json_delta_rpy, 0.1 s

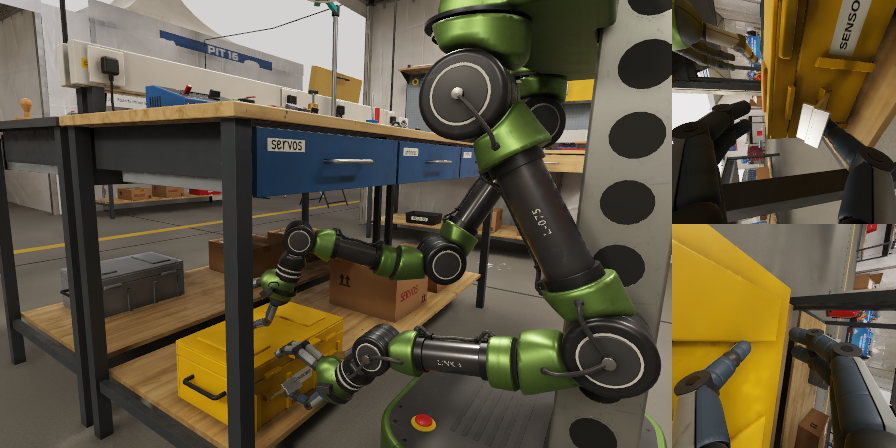R 607 200 213, 72 41 -56, 52 22 83, 44, tips 0 -46 146, 12 14 147, -12 16 147. L 414 237 134, 98 5 -20, -20 -1 -98, 73, tips 0 46 145, 12 -44 147, -12 -44 147. Camera -103 817 585, 56 -81 -17, -82 -58 2

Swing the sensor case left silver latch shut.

{"right": {"position": {"x": 9.1, "y": 4.8, "z": -3.0}, "rotation": {"roll": -1.2, "pitch": 0.9, "yaw": 0.8}, "grip": 0.31, "index": {"index_x": 0.0, "index_y": -1.7, "index_z": 0.0}, "middle": {"middle_x": 0.0, "middle_y": -1.4, "middle_z": 0.0}}, "left": {"position": {"x": 1.9, "y": 0.1, "z": 1.8}}}
